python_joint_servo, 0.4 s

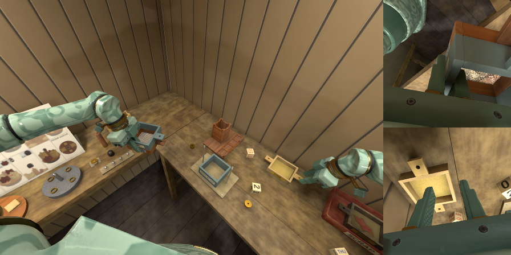R joints 55 53 -73 72 -112 68 114, 503 -362 956, 16 26 -95, -87 50 -1, 37. L joints 49 72 -60 109 -116 88 96, 382 325 1067, 0 -31 -95, 100 0 0, 8. Torso joints 495. Base. Camera 103 23 1535, 68 19 -71, 28 -96 0
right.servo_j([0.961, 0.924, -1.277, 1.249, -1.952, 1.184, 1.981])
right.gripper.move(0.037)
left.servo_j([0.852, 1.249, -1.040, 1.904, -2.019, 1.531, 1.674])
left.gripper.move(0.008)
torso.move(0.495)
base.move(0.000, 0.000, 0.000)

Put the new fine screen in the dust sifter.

right.servo_j([0.981, 0.804, -1.290, 1.158, -1.989, 1.181, 2.015])
right.gripper.move(0.040)
left.servo_j([0.851, 1.251, -1.039, 1.906, -2.018, 1.528, 1.675])
left.gripper.move(0.000)
